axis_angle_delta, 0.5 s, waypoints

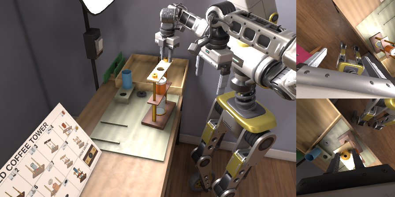R 256 -290 1109, 0 0 -100, -42 91 0, 36. L 312 138 1247, 0 0 -100, 0 -100 0, 110. Base. Camera 727 667 1664, -29 -74 -60, -93 37 -1

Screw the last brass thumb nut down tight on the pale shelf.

right position: 0.0 0.0 0.0; rotation: 0.00 0.00 -1.00 14.1; gripper: 0.0
base: 0.0 0.0 0.0
